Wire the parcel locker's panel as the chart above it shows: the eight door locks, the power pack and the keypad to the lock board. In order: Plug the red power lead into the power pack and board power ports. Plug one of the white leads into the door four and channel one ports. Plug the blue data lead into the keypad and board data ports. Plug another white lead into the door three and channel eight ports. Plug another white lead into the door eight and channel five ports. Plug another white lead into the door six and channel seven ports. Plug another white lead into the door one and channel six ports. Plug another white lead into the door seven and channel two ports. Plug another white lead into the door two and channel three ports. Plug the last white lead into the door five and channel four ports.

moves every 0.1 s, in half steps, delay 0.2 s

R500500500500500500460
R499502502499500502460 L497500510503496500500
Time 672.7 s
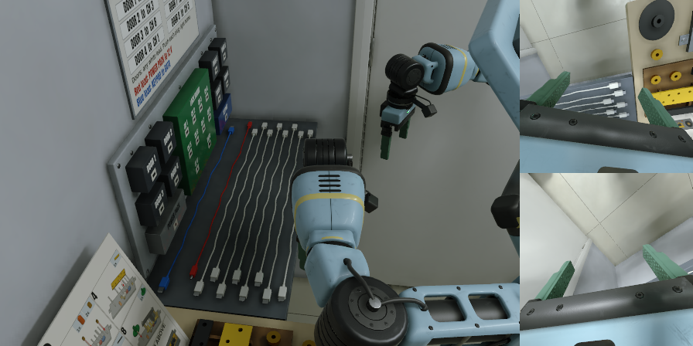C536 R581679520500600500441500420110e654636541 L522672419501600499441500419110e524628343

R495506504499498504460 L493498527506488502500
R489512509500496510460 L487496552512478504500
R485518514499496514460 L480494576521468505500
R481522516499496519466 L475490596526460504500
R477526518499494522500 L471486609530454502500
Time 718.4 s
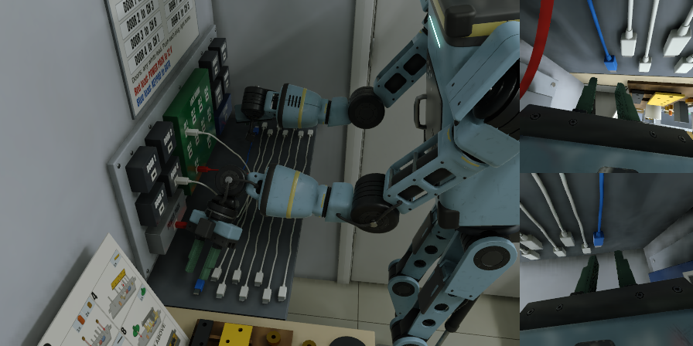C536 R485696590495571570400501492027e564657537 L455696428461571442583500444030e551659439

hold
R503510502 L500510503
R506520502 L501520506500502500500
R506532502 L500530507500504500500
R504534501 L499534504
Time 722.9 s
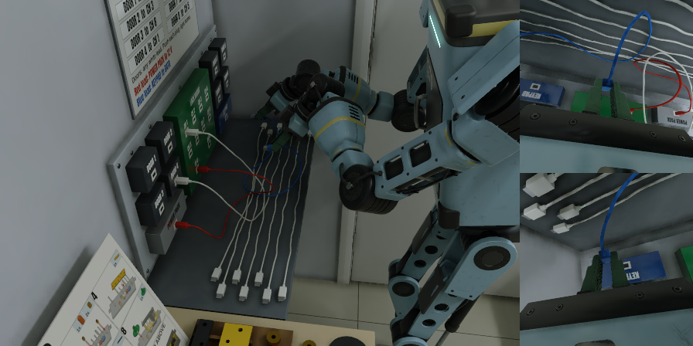C536 R489684578433571523467500406015e598672556 L499677524439578511483500401015e548654445

R460496498500488500500 L400498516502500511500e468456521
R462502502500494500500 L415500512501500508500e464452516
R470502503 L438498507504500505500e473462510
R480498503 L462496505
R492500501 L484500501
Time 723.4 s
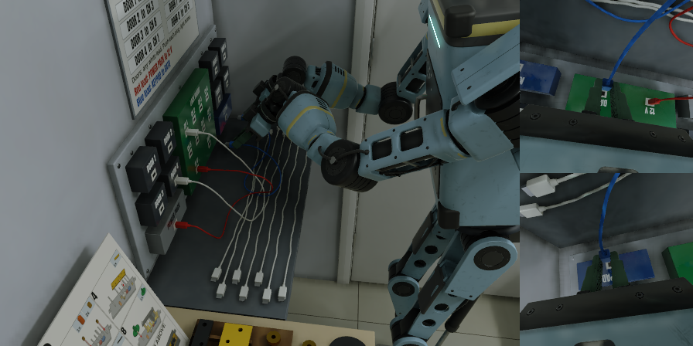C536 R478683576431572513481500402015e589668561 L473678530432572512482500402015e539642451

hold
R500498500
hold
hold
Le486488495
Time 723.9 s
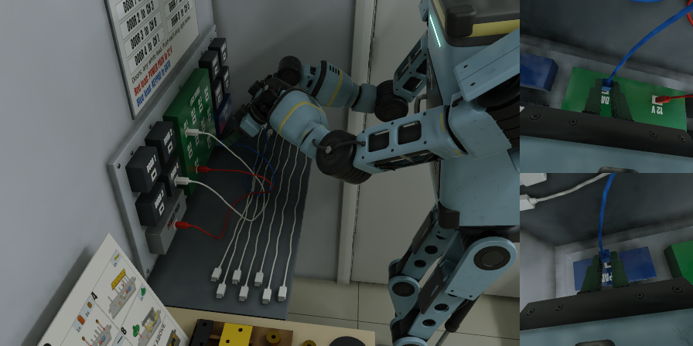C536 R476683577431571513481500402015e587667561 L468677530431571513482501402015e537639452

L499500502e475476490
L497498500e473470490
Le474470491
Le474468491
L500498500e476466495
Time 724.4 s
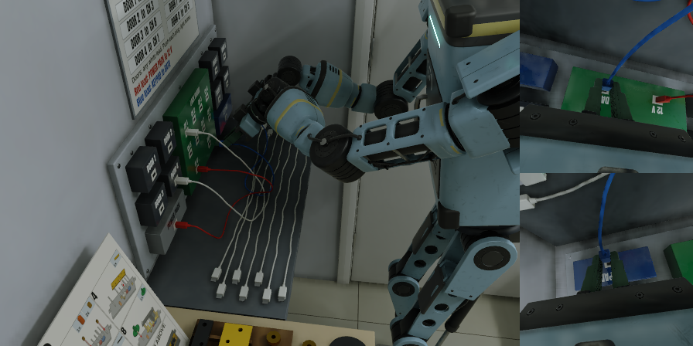C536 R476683577431571513481500402015e587667561 L468677530431571513482501402015e533635451

Le478464496
R497500500 L497498500e481466499
R480504503 L489504502e493478507
R465502504 L481504506
R468500504 L481504506
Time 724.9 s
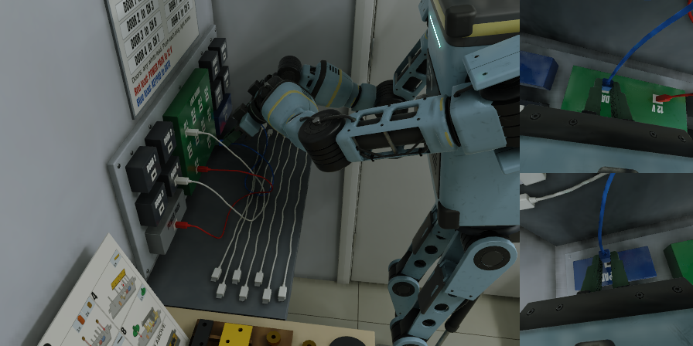C536 R475683577431571513481500402015e587667561 L468677530431571513482501402015e527626449

R478502504 L483502503
R480500503 L480500503
R475502504 L475500504
R469502505 L470500508
R465504507 L468500507
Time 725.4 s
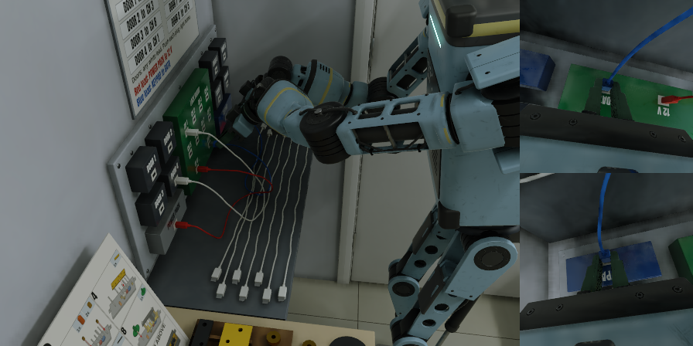C536 R469683578431572513481499402015e580664561 L463678531431571513482501402015e528624453

hold
R474504506 L478500506
hold
hold
R483504503 L488500503
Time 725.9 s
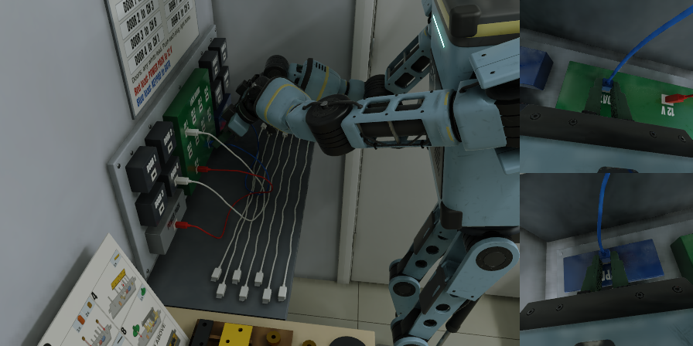C536 R467683578433573513481500402015e577662561 L461678532432572512483500401015e530623457

R494504501499500504512 L494500501502502504512
L496500502
R499506502
hold
R500502500 L502500501
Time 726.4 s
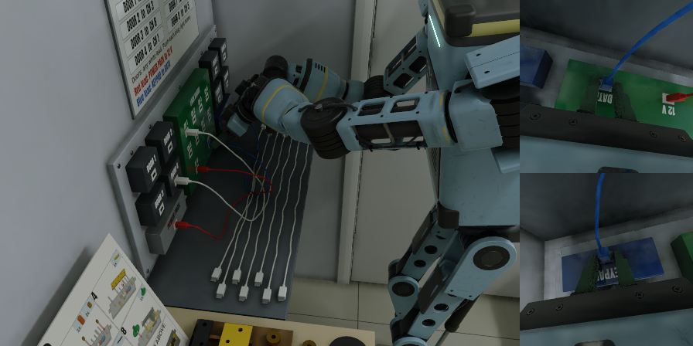C536 R466683578432572512481499402027e578663561 L460678531431572513482501402027e529623455

R507496497 L510494497
R517494497 L524490495
R528488498502502501500 L546486491
R537486500500506500500 L567484489e482510457
R545490506500512500500 L585490485e484514457
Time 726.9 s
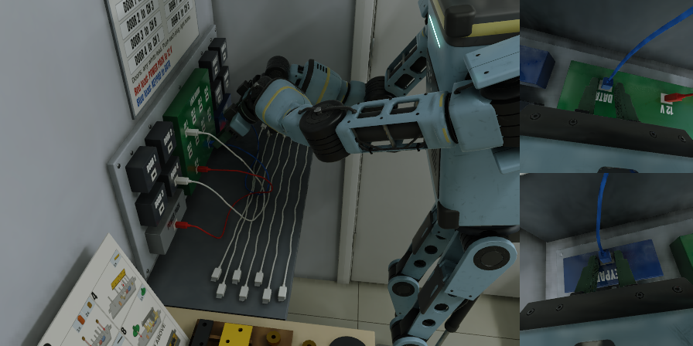C536 R468683578431572512481499402027e580664561 L463677531431571513482501402027e528624453

R545494513500518500500 L599496482e492520463
R543500519500524500500 L606500480e499524470
R544502522502528501500 L604500476500498503500e503524475
R545504523502528501500 L590508461500496507500e505528472
R545504523500528500500 L571516443500492510500e506530465
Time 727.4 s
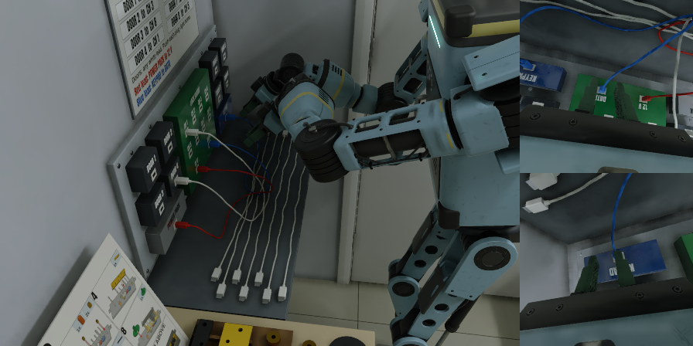C536 R479680580433571522468499405027e588668559 L487675527431571514482501402027e525629442

R544504524500528500500 L546524422501486513500e504530454
R541506522500528500500 L523530406501480513500e503530445
R535506520500528500500 L503530396499474509500e503528441
R524508518500528500500 L488524393499468504500e503522441
R514510518501528498500 L481522390500462500500e503518441
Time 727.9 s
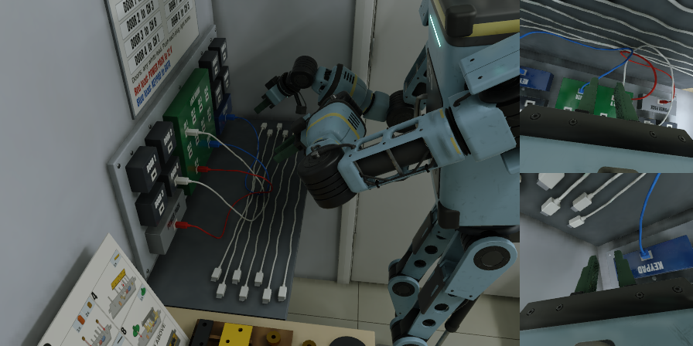C536 R492682587441571539444499417027e595672552 L503679509424564507491501400027e526637431

R510512517501528498500 L478522390500460497500e505516442
R506512516500530500500 L478520390501460496500e506514440
R504512515502530501500 L478518390501460496500e507510439
R507514515500528500500 L479520389500460497500e512510439
R507512515500528500500 L478520393500462497500e512508442
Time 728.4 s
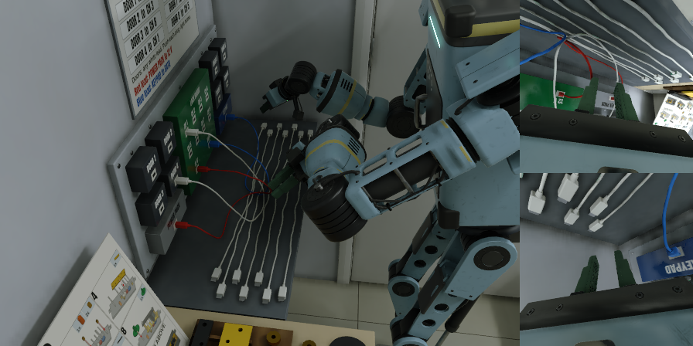C536 R496685591454571553424500435027e592672546 L499685480426564482525501403027e527642414

R505512514500528500500 L473520404500462497500e511504451
R503514512500528500500 L462518416502462497500e507502466
R499516514500528500500 L447516433502460497500e502498484
R495518514500528500500 L439516448502462497500e496496505
R490520510500528500500 L432514458504462498500e492494519
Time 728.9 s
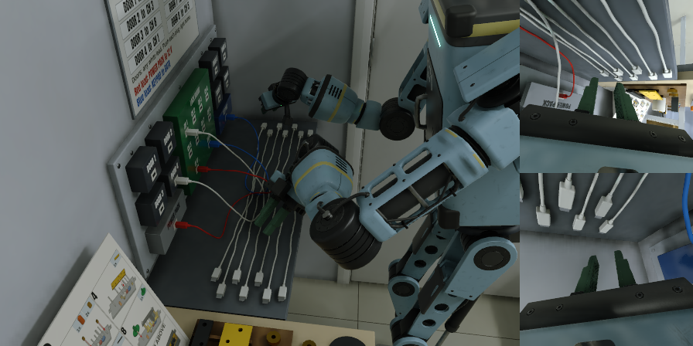C536 R497688595470571564410500457027e586670541 L491690453439567457558500419027e530643400

R487522511498528499500 L431516463504462498500e487492528
R486522509498526499500 L434516465504464495500
R487518508500524500500 L437514467502468497500
R491514506500518500500 L453508476503476500500
R493510503500512500500 L471506486503484500500
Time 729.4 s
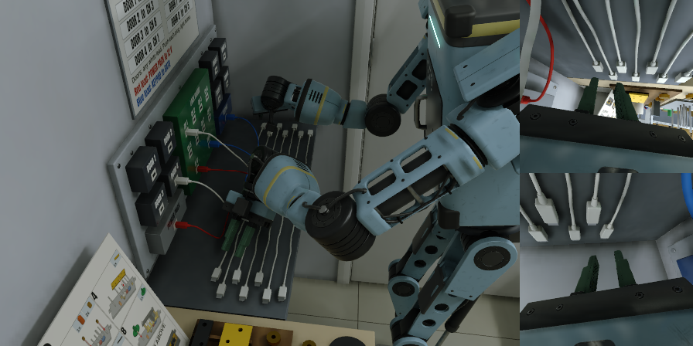C536 R495694598488571569402500483027e576665540 L473695440461570440583499445027e527642405

L485502494
R500500500 L496500499500498500500
hold
hold
hold
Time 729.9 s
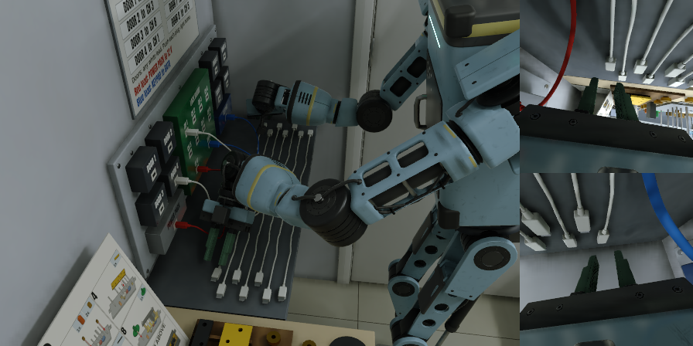C536 R493696599495571570400500493027e571662540 L465697437470571436590499457027e526640411

Le510512503
Le521528508
Le526534511
Le527534514
Le528532515
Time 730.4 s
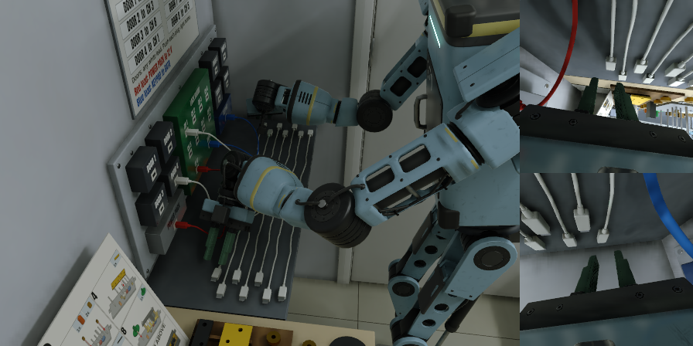C536 R493696599495571570400500492027e571662540 L465696437470571436590500457027e528643412

Le529530521
L501502498e531528522
Le530526524
Le527526527
Le528524530
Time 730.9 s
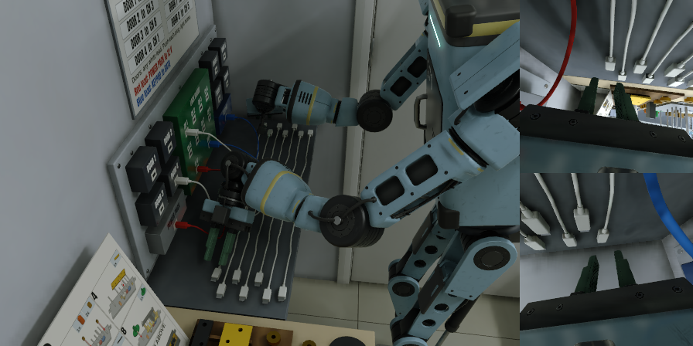C536 R493696599495571570400500492027e571662540 L465696437470571436590500457027e535651417

Le528520533
Le529516535
Le525514530
hold
hold
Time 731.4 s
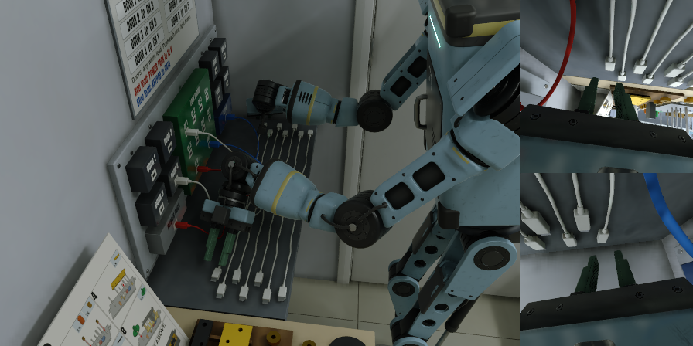C536 R493696599495571570400500492027e571662540 L465696437470571436590500457027e543657425

hold
R498510499498500499503 L500510500
R497522498 L500522500
R497532498 L500530500
R497536498 L498532499
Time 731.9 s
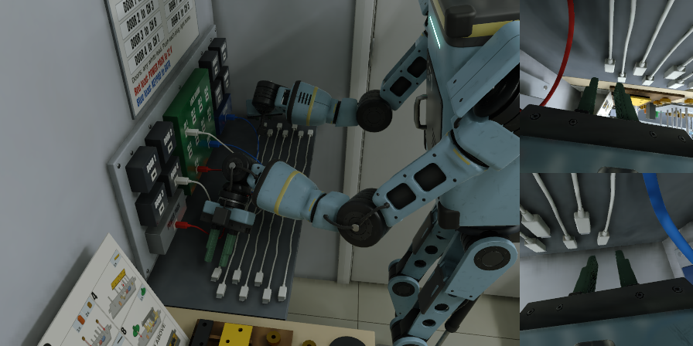C536 R493697599495572570400501492030e571662540 L465698437470571436590500457027e544658427

R497530498 L500528500
R498518499 L499518502500502500500
R500508500 L499508502
hold
L500502500
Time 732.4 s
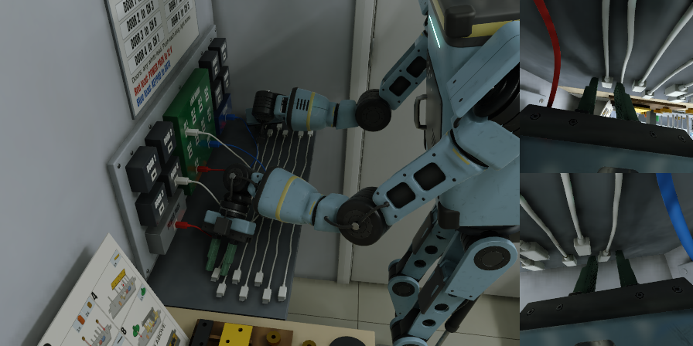C536 R492704598495572570400501492030e570662541 L465705437469571436590500457027e545658428

R500502500500500500470 L500502500500500500473
hold
R500500500
hold
R500498500
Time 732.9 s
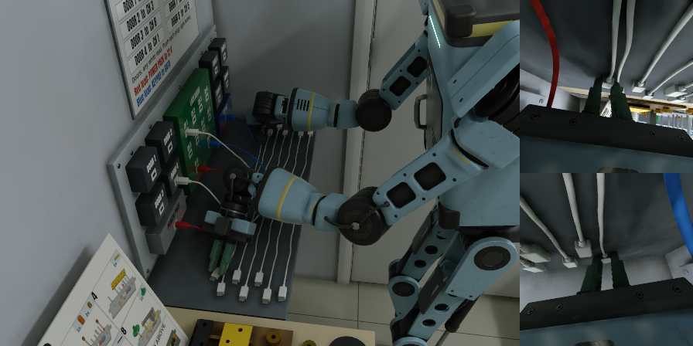C536 R493705598495572570400501492015e570662541 L465705437469570436590500457015e545658428

R500492497502498501500 L499494502
R499484494502496501500 L500482503502504501500
R503474490504488501500 L503460500503508500500
R510464483506480502500 L505440496502508497500
R519462474508474503500 L509422487504508498500
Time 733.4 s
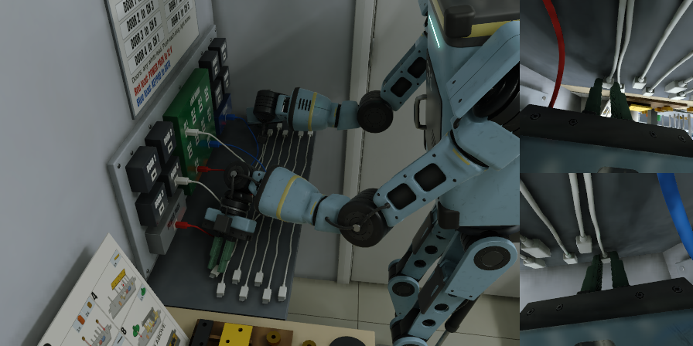C536 R493702598493571570401500490015e571663540 L465702437468571437589500455015e545659428

R524460470509470501500 L510410480505510496500
R525460469510466503500 L509412474506514495500
R525460466509464504500 L506418475506520495500
R520460458509464504500 L503426472506526495500
R512454449509466504500 L500434473505530494500e490492449
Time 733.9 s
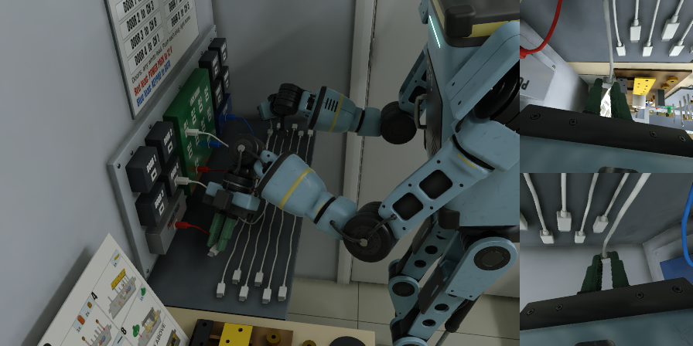C536 R498692590471565570407499462015e586670537 L467680433463575446583500444015e546661420

R500450438506466505500e541510505 L496446478504534495500
R496448430505464504500 L493454485504536498500
R495450428505464504500 L491470499502536501500
R492446425504464505500 L487480508499536504500
R493446424504464505500 L487492515499536504500
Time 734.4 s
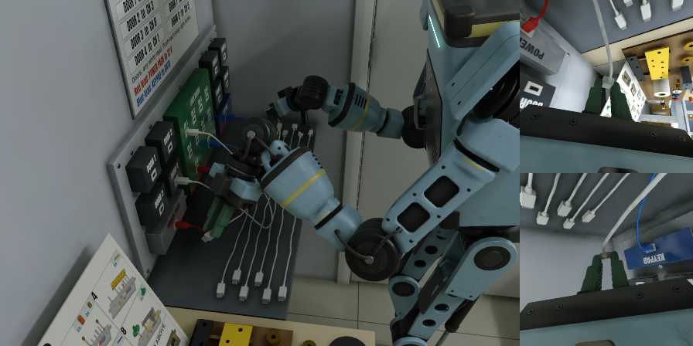C536 R500678574446559560425500433015e601674537 L467664427452579462562500421015e545660407

R493446424504464505500 L486494519499536504500
R490452424505464504500 L486494519499536504500
R488456425503464502500e491498516 L488494521498536506500
R479466423500464497500 L488496521498538506500
R470476425497464493500 L486496522499538504500
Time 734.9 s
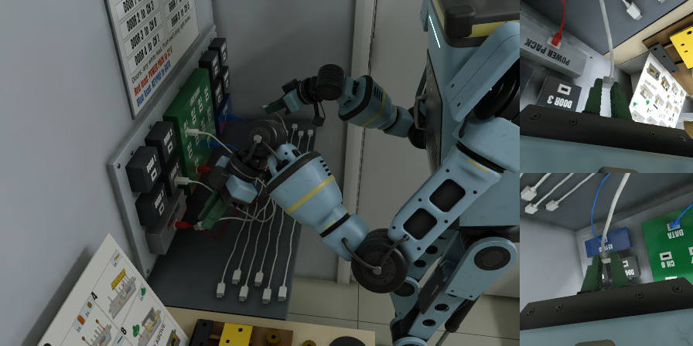C536 R497664553426555540452500412015e604675537 L463662432438576481532501405015e546660400

R458486435497468490500 L488494521499536504500
R446492449495474486500 L488494521498536506500
R430498474496482482500 L483496520500534507500
R419504493495490479500 L478496521499532504500
R419506506496496482500 L470498518500524503500
